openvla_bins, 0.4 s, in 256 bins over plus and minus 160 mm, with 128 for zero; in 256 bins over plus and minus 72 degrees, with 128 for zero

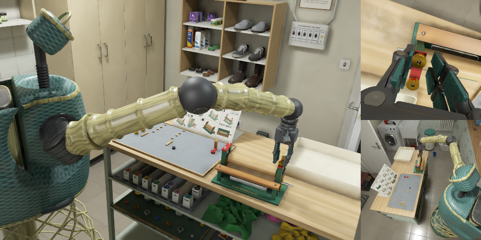R 429 166 1391, -4 91 41, -84 -25 48, 31. Base. Camera 908, 4 -91 -41

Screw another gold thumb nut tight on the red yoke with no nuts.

86 104 154 129 107 118 84 128 128 128
